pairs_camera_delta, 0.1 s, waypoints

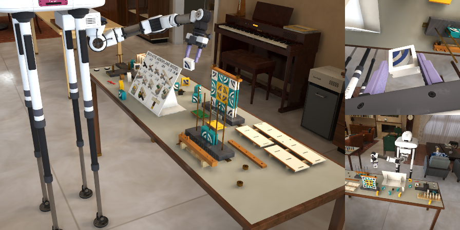R 99 -295 1875, -26 94 24, 75 35 -56, 53. Base. Camera 883, 2 -90 -43

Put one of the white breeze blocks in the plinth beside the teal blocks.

position x=+6 y=+34 z=-77 rotation rx=-4.8 ry=+11.6 rz=+7.7 grip=-10 | base forward=+1 left=+1 turn_left=+0.0
